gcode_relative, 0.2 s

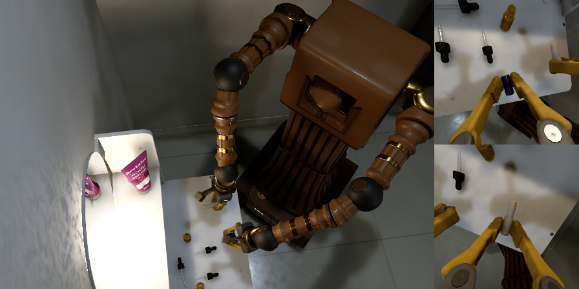R 541 -122 68, 20 1 -98, -60 -79 -13, 14. L 606 -20 59, 12 -52 -85, -54 -75 38, 15. Camera 919 124 1475, -35 -24 -90, -61 80 2

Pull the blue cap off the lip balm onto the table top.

T1 G91 G1 X5.2 Y-10.7 Z-14.9 A-2.5 B1.5 C-3.0 S0.0
T2 G91 G1 X-0.8 Y0.4 Z-13.6 A7.0 B-3.6 C-2.4 S0.1
